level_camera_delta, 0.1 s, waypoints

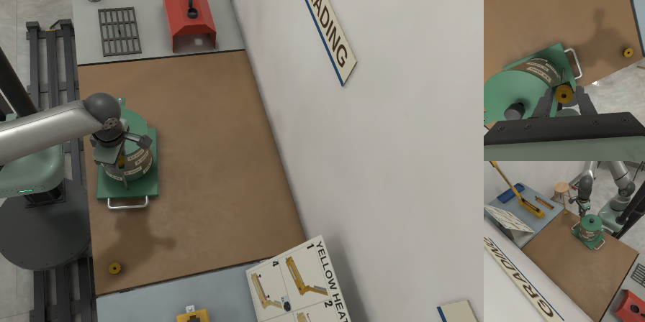R -199 933 465, 0 100 0, -17 0 -98, 41. Base. Camera 1149, 12 88 46, 99 -13 0

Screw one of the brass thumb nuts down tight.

R501500500500417500500 B500500500
